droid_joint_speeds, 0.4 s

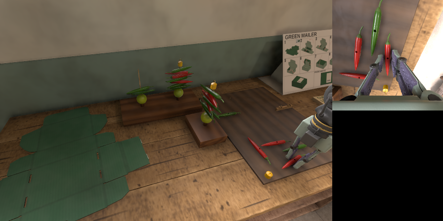R joints 93 99 -83 96 -81 96 58, 604 -364 893, 0 0 -100, -80 -60 0, 21. Torso joints 619. Base. Camera 240 12 1358, 75 11 -65, 15 -99 0

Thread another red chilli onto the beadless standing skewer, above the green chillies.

[0.00, -0.01, -0.01, 0.01, -0.01, -0.01, 0.00, 0.83, 0.000, 0.000, 0.000, 0.000]
